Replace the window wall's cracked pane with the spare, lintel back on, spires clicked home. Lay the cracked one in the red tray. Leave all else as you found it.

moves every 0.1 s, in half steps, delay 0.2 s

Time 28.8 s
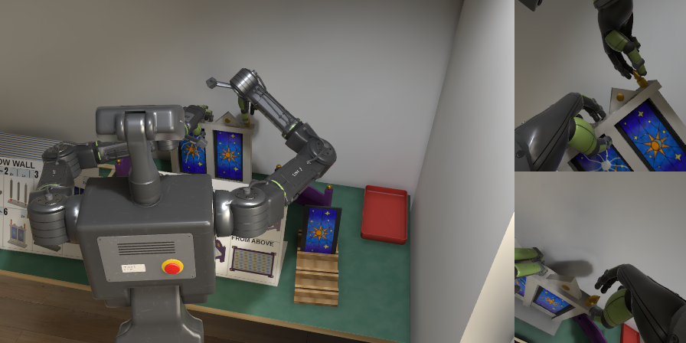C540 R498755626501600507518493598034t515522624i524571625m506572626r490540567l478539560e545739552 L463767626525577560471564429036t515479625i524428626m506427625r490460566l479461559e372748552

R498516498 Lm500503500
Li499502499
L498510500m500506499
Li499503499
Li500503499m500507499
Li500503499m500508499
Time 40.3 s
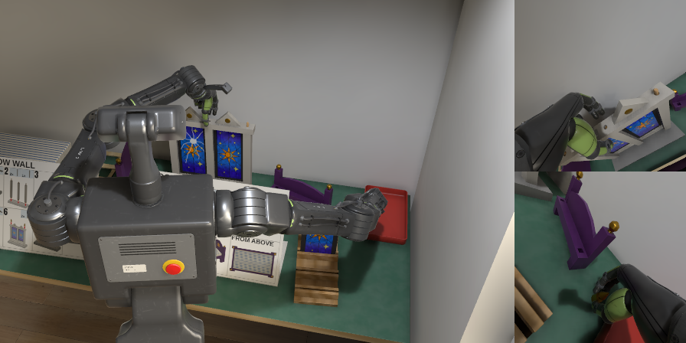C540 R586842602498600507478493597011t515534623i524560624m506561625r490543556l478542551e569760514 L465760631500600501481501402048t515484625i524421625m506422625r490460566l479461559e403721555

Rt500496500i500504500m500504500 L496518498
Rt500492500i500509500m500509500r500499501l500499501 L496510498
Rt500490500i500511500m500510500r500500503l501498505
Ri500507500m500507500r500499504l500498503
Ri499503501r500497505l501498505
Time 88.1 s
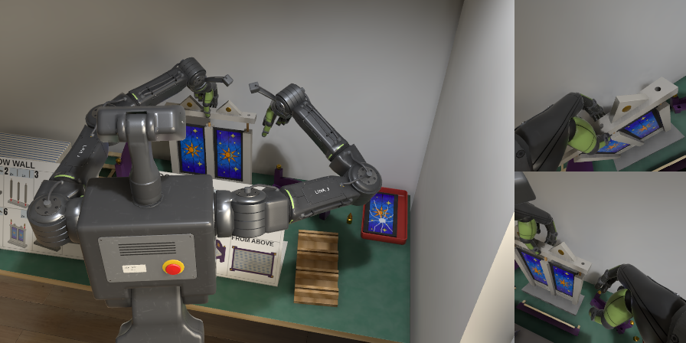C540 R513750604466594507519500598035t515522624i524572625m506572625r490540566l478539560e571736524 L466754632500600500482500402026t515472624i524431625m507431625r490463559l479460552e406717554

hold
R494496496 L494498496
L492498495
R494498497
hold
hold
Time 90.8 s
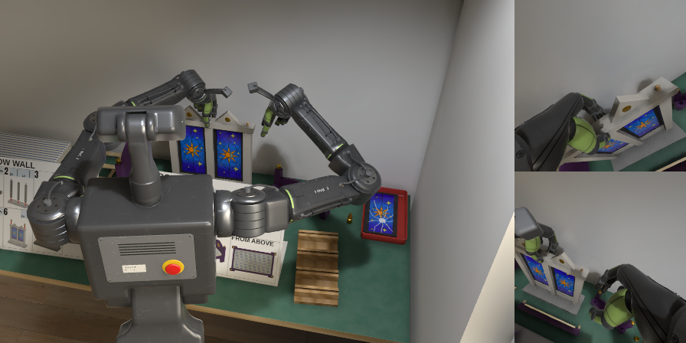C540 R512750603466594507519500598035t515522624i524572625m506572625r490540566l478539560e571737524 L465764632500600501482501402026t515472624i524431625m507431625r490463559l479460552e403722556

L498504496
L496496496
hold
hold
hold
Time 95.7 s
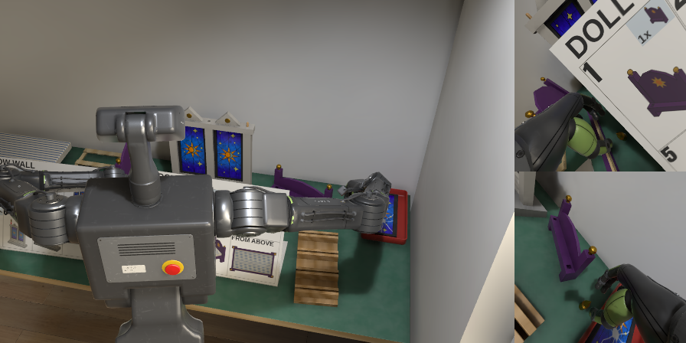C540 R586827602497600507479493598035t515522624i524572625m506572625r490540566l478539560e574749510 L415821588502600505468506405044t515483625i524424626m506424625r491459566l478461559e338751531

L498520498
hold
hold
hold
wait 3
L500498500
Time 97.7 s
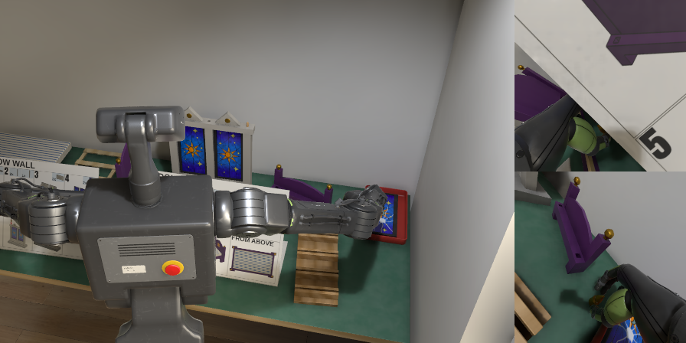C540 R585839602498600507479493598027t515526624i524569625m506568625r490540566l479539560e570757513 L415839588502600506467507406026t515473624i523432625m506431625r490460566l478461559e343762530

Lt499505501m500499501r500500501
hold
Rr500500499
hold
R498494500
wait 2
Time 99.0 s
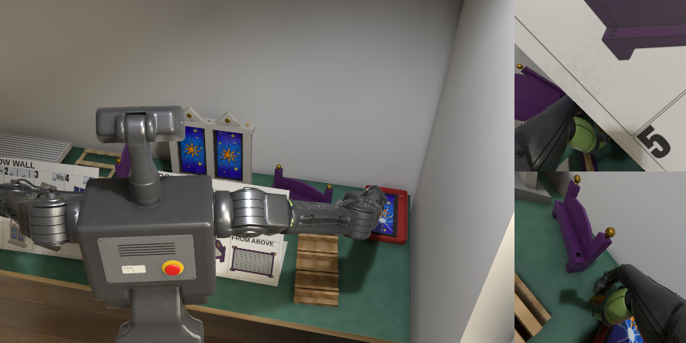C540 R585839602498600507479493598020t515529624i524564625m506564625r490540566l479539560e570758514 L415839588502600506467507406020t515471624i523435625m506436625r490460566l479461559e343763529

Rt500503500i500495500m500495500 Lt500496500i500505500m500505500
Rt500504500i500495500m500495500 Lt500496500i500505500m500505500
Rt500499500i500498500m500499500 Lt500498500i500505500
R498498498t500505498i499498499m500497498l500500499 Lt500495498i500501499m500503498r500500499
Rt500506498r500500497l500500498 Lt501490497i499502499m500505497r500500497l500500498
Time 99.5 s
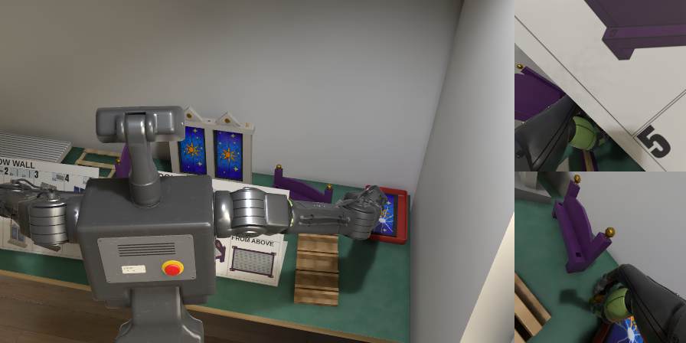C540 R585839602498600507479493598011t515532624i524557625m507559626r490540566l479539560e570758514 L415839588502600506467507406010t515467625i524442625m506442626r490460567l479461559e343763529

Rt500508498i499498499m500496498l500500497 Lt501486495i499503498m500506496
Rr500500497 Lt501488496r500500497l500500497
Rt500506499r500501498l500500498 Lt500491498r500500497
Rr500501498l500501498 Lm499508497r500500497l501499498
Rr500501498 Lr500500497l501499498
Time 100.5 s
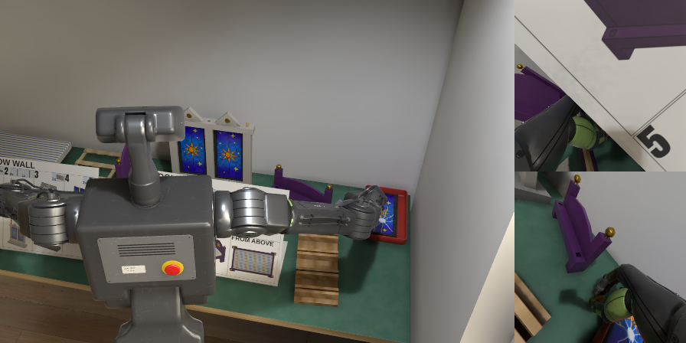C540 R585839602498600507479493598009t516534624i523556625m507559625r490541560l478540555e570758514 L415839588502600506467507406007t516465624i523443624m506441626r490460559l479459554e343763530

R500400498500506500500t500508498m499494498r500500498l500500498 L498402498e481446510
R500390498500506500500 L496392498r499499499l500499499e481440510
R498386498500508500500t500510497i499496499m500493497r500501498l500501498 L498390500m500508496e483440509
R498388498500508502500t500510497 L498390500t500489496i499504499m500509496l500499499e487440509
R498388500500506502500m500492497r499501498 L498388498t500488496r500499499e489440507
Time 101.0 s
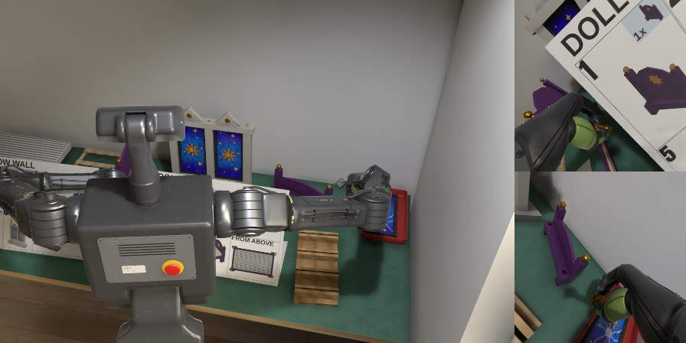C540 R586816602499600507484493598008t516534624i523555625m506559626r490541558l478541553e576744508 L415816588502600507467507406007t515464624i523443624m506441626r490459557l479459552e338752531

R498388500500506500500m499493497l500500499 L498388498t500489496e490438505
R498386500500506500500 L498388498t500488496m500510495r500499499
R496388498500506500500r500501499 L498388500t499490497i500503499
R494388499500508500500t499509497m500493497 L498390500t499491497i500502499m500509496
R488388501500508500500 L500388504t499490497i500503499r500499500
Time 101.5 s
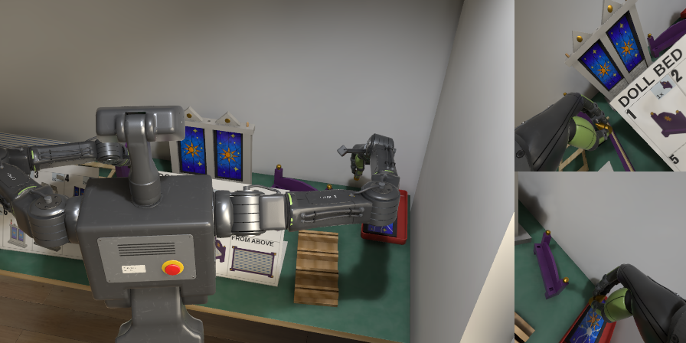C540 R585787602499600507490493599007t516535624i523555625m506558626r489542556l478541551e579732501 L415787588502600507467507406006t516464624i523444624m507441626r490458556l478458551e335736532

R476390504500508502500 L503390508t499492497i500501499m499508496e511440509
R459396511500508502500 L510394525500498500500i500501500
R443408515500508500500t500510497m500492497 L516404544500496500500
R424422520500508500500t500512496m500492496 L523422564500494500500
R410440524500508500500t500513496i499496499m500491496e488508551 L529442581500492500500
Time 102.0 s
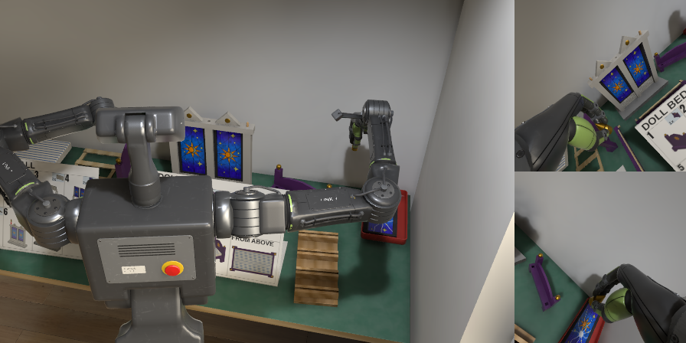C540 R579759603499600508498492600007t515534624i523555625m506558626r490543556l478541551e579730502 L417758592502600507468507405007t515465624i524444624m506441626r490457556l478458551e337721534

R401458526498508500500t500514495m499490495 L534464591500492500500
R395472527498508498500i499495498 L538482598502492500500t499490497i499502499m499509496
R393486527500508498500t500515495 L538494600502490500500t499489497i499503499
R391492527500506500500 L538498600502490500500t500487496m499510495e595494542
R391496525500506500500 L536502595502492500500
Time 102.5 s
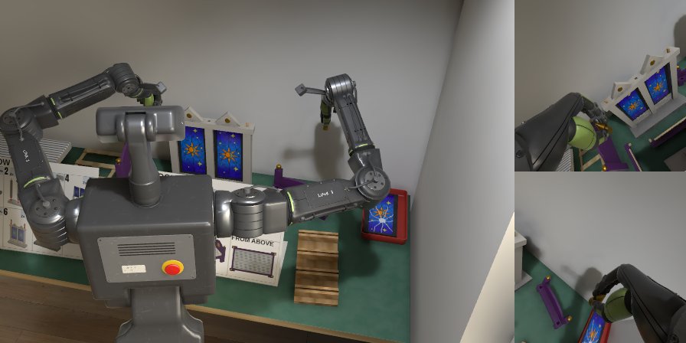C540 R555747611501600507506493600006t515535624i523554625m506558626r490543556l478541551e575733516 L426747616502600506475506403006t515465624i523444624m506441626r490457556l478458551e354715546

R391496525500506500500 L533508587504492500500i499504499m500511495
R389496527500506500500 L523522564504494500500
R391498527500506500500 L509532531504496498500
R391496525500506500500t500512497i500497499 L497532508
R390496525500506498500t500510497m500491496e434496567 Lt499490497i500503499m500510495
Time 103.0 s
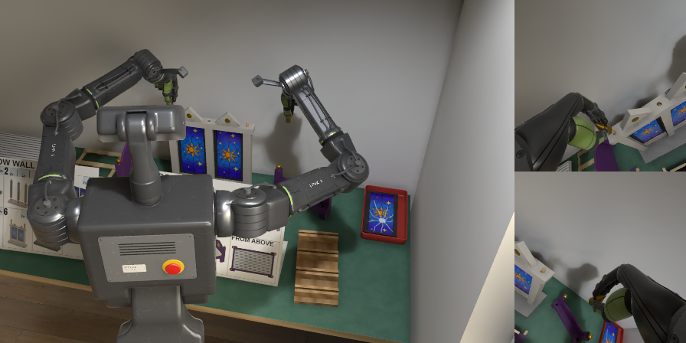C540 R526746619500600507512493599006t515535624i523554624m506558626r490543556l478541551e564736534 L435750638501600506481506402006t515464624i523444625m506441626r490457556l478458551e378715554

R395498525500506498500t500509497i500498499e433492561 Lt499492498i500502499m500509496
R406506524502506500500
R432518516502506500500t500510497 Li500501499
R467532505 L500500496t499491497
R492528499
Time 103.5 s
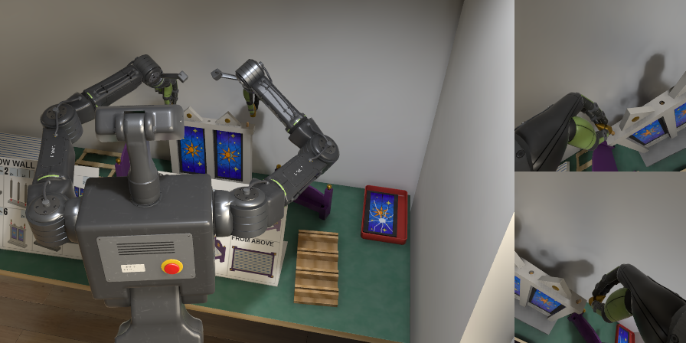C540 R500748626501600507518493598007t515535624i524554624m506558626r490543556l478541551e547735551 L434753639502600507482507402007t515465624i523444625m506441626r490457556l478458551e378718555

R500514496
hold
hold
hold
hold
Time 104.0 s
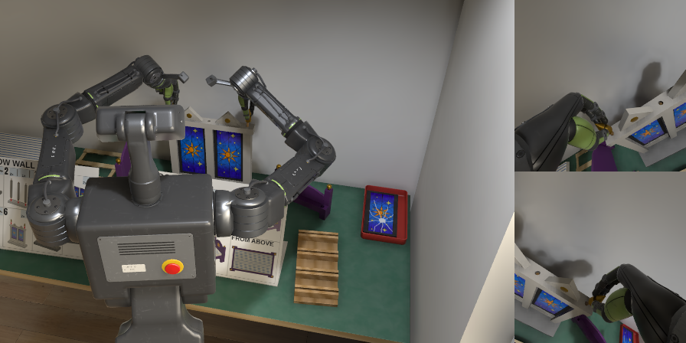C540 R498753626501600507519492598007t515535624i524554624m506558626r490543556l478541551e545738552 L435753639502600507482507402007t515464624i524444624m506441626r490457556l478458551e377718555

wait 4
R496498496
L498496496
hold
hold
L496498496
hold
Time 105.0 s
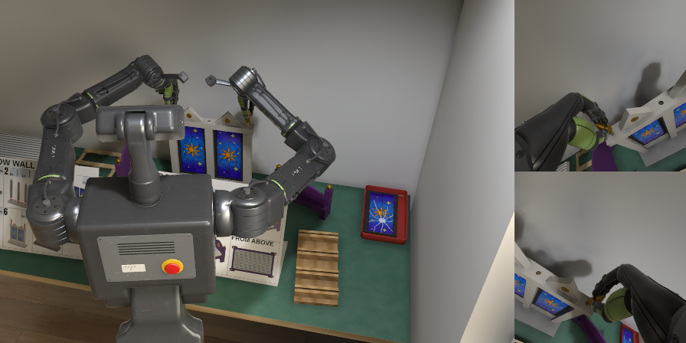C540 R498753626501600507519492598007t515535624i524554624m506558626r490543556l478541551e545738552 L435753639502600507482507402007t515464624i524444624m506441626r490457556l478458551e377718555

R498500498 L494502496
R498504498 L494504496
R498508498 L494506496
R498506498 L496506496
R498506498 L498506498t500492498m500510495
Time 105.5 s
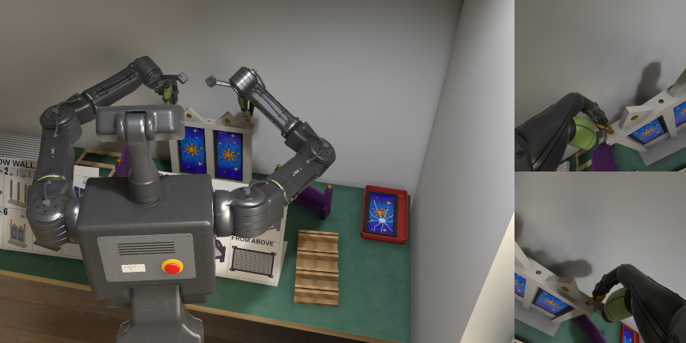C540 R498754626501600507519493598007t515535624i524554624m506558626r490543556l478541551e545738552 L434754638502600507482507402007t515464624i524444624m506441626r490457556l478458551e377718555

R498506498 L498506498
R496508496t501510497i500499500m499490495 L498506496
R496506496 L498506496
R498502498
hold
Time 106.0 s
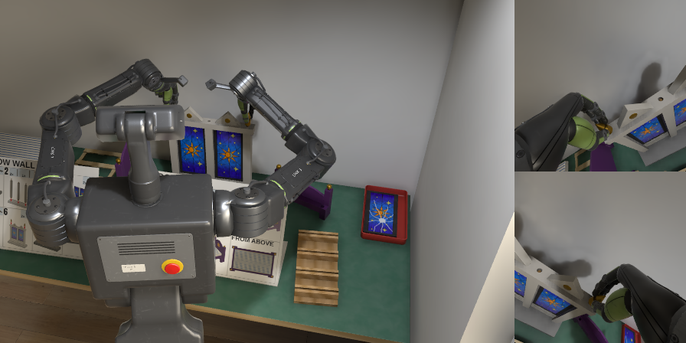C540 R497756626501600507519492598007t515535624i524554625m506558626r490543556l478541551e545740552 L434756638502600507482507402007t515465624i524444624m507441626r490457556l478458551e376720555

hold
hold
R498502496 L496504496
R498508496 L496510496
R498512498 L498512498
R498514498 L498514498t500490497
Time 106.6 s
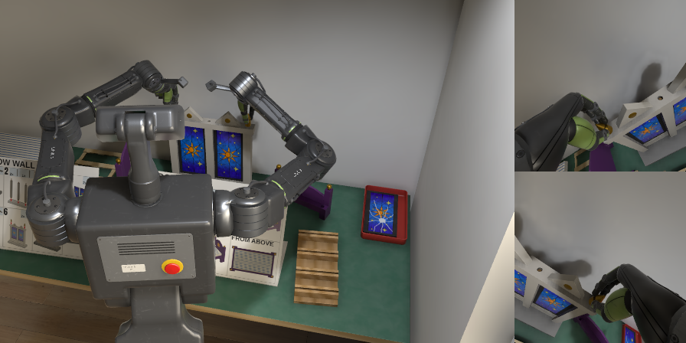C540 R498757626501600507519492598007t516535624i524554625m506558626r490543556l478541551e545740552 L434758638502600507482507402007t515465624i524444624m507441626r490457556l478458551e376720555

R498520498498500500500t500511496i499497499m500490495 L498520498t500488496m499511494
R498524500t500513496m500489495 L496524498t500487496i499502500m499512494
Rt499510497m500490495 L496524500t500487496
Rt498505499i499500500m500493497r500499501l501500501 Li499503499
Rr500499503l501499502
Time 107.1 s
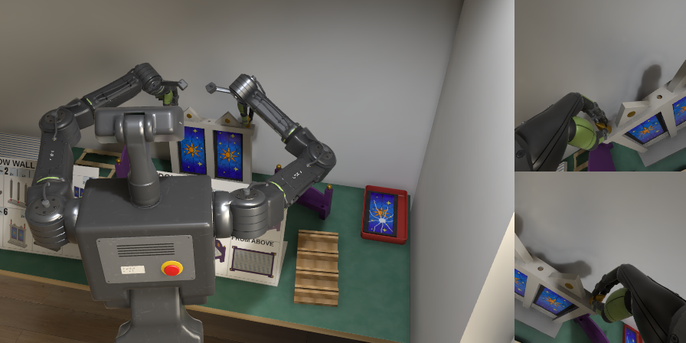C540 R497758626501600509519491598006t516535624i524554625m506558625r490543556l478541551e545741551 L434758638502600508482509402006t515464624i524444625m507440625r490457556l478458551e376721555

Rl501499503
hold
Rr500499502
Rt499505499m500495498 L498520500t500491497i500502499m499510496
R500516498t500502500m500498500r500500499 L498516500t500497499i500501500m499503499
R500510498t500499500i500501500m500501500r500501499l500500499 L498510498t500501500i500499500m500499500
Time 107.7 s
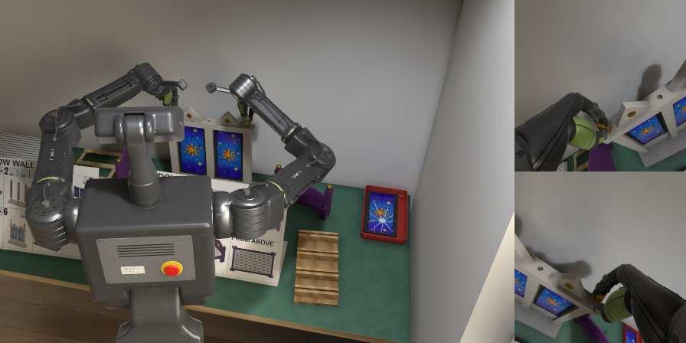C540 R497758626501600508519491598007t516534624i523555625m506558625r490542560l478540554e545741551 L434758638502600508482509402006t515464624i523444624m507441625r490457556l478458551e376721555

R498504498t500496500i500503500m500503500 L498504498t500503500i500497500m500497500
R498498498t500494500i500506500m500505500 L498498500t500505500i500495500m501495500
Rt499485500i501513500m500515500r500499503l500500502 Lt500516500i500485500m500486500r500502503l500502504
Rt499489500i501517500m500516500r500499504l500500503 Lt500517501i500485501m500487500l500501503
Rt499493500i500515500m500510500r500499504l500500503 L497496494i500489501m499492500r500502507l501502506
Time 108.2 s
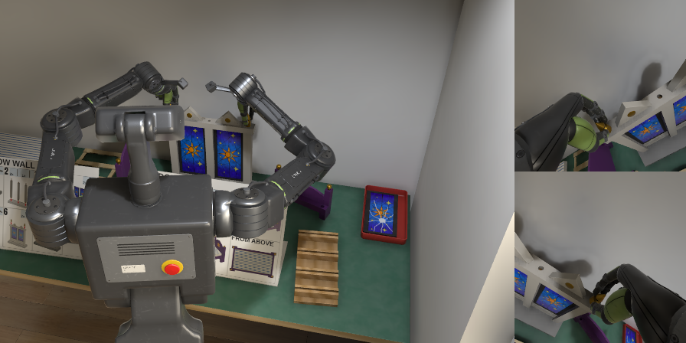C540 R497758627501600507519493598015t516530624i523558625m506562625r490542559l478540553e545741552 L434758639502600507482507402013t515467624i524440624m507437625r490457556l478458551e377721555

Ri500506500m500502500r500498503l500500503 Lt500503501i500497501m499499500r500500504
Rm500498500r500499503 Lt500498500r500501503l500500503
Ri500498501r500500502 Lr500500502l500500502
Rr500500502l501500501 Lr500500502l500500502
Rr500500501 Lr500500502
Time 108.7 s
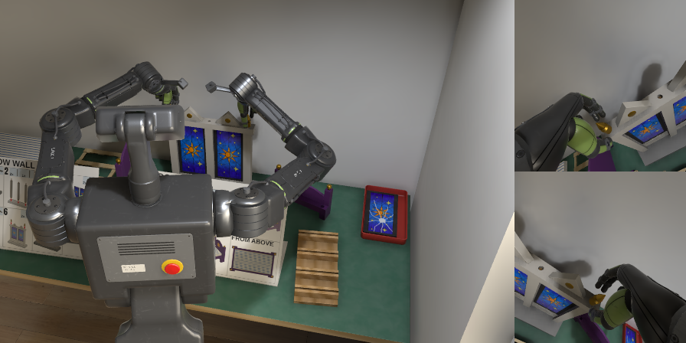C540 R497758626501600507519493598037t515521624i524573625m506573625r490540565l478540558e545741551 L434758638502600507482507402037t515480625i524428626m506427625r490459563l478460557e376721555

R498484498t500488500i500513500m500512500 L498484496t500511500i500488500m500488500r500500502e510486503
R498458498t500483500i500517500m500517500l500499501 L498458496t500517500i500483500m500483500
R501436490502500504500t500485500e497470506 L493436491498500496500
R506424478501500512500m500507500e512468495 L481428482497500488500
R515436465502500522500 L470438473494500479500
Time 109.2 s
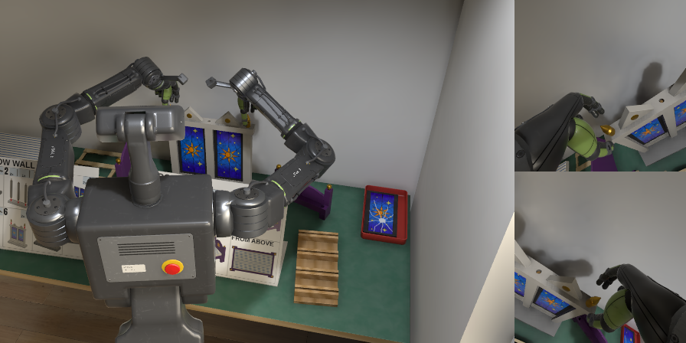C540 R498753626501600507519493598061t515509624i524586626m506585625r490540566l479540559e545739552 L434753638502600507482507402060t515491625i524415626m506415625r490459565l479461559e376718554

R520464454501498530500 L461464465490502473500
R524482450503498534500 L457480462491502467500
R527490448503500534500 L455488462491502467500
R527490448501500534500 L455490462489502467500
R525490448501498534500 L457492462489502467500
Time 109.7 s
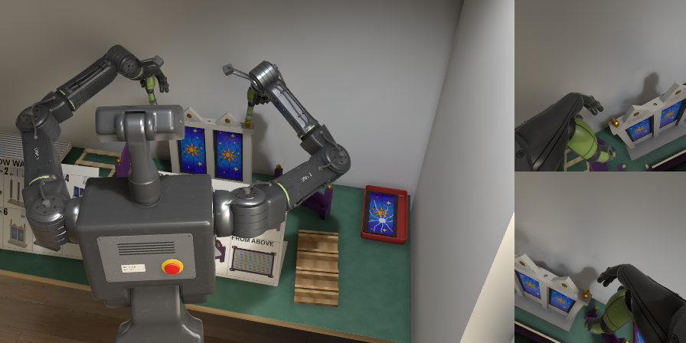C540 R502742616477597510519495598070t515504624i524589626m506589625r490540566l478539559e554737545 L426742630524597500482505402070t515496624i524411626m506411625r490459565l479461559e364717551

R524492452501498534500 L459492462489500467500
R522492454501500530500 L461490465490500471500
R517492461502500526500 L466492471492502475500
R513494471502498520500 L476496478494502481500
R508496483501498512500 L485498487495500490500
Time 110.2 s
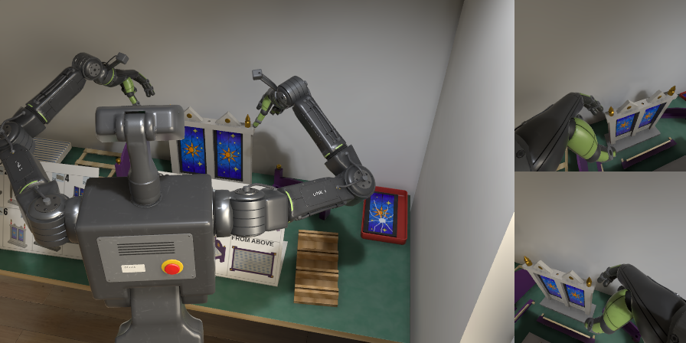C540 R507739604450586511519499598070t515504624i524589626m506589625r490540566l478539559e568741527 L417739621550586492482501402070t515496624i524411626m506411625r490459565l479461559e347725543

L492496495498500496500
hold
L498500498
hold
hold
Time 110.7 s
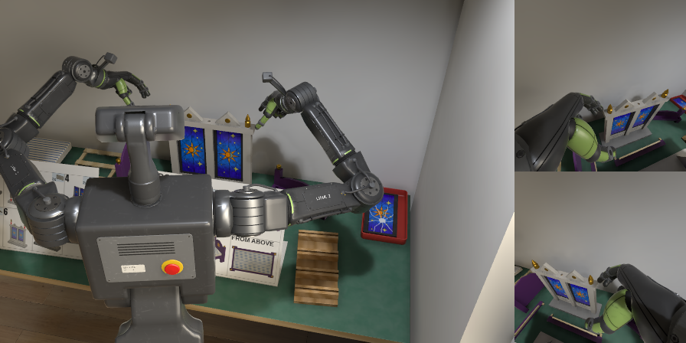C540 R509739601443582511518500598070t515504624i524589626m506589625r490540566l478539559e572740520 L414739619556582489482500402070t515496624i524411626m506411625r490459565l479461559e343728540

hold
R498498496
hold
hold
hold
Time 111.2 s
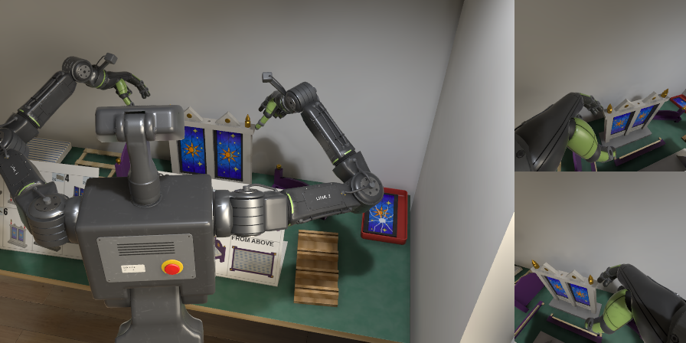C540 R509739601443582511518500598070t515504624i524589626m506589625r490540566l478539559e572740520 L414739619556582489482500402070t515496624i524411626m506411625r490459565l479461559e343728540

hold
hold
hold
hold
hold
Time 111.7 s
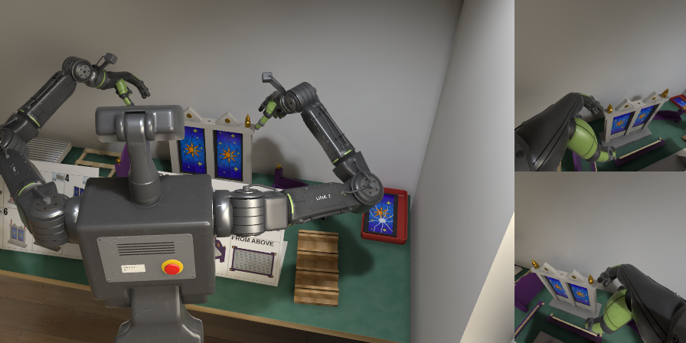C540 R509739601443582511518500598070t515504624i524589626m506589625r490540566l478539559e572740520 L414739619556582489482500402070t515496624i524411626m506411625r490459565l479461559e343728540

done
